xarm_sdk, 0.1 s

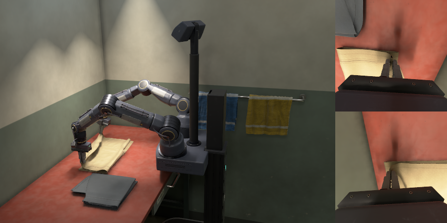R 710 -231 881, 24 0 -97, -97 0 -24, 2. L 607 203 874, 0 0 -100, 100 -1 0, 8. Base. Camera -385 1757 1768, 27 -91 -32, -96 -28 -2
right.set_servo_cartesian([710.3, -230.9, 881.4, -166.3, 0.0, -90.1])
right.set_gripper_position(14)
left.set_servo_cartesian([607.3, 203.2, 873.5, 179.9, -0.1, 89.6])
left.set_gripper_position(61)
base.move(0.0, 0.0, 0.0)

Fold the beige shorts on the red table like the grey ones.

right.set_servo_cartesian([711.5, -231.0, 877.4, -165.9, -0.1, -90.1])
right.set_gripper_position(10)
left.set_servo_cartesian([607.2, 203.3, 872.1, 179.9, -0.1, 89.6])
left.set_gripper_position(34)
base.move(-0.1, 0.0, 0.0)
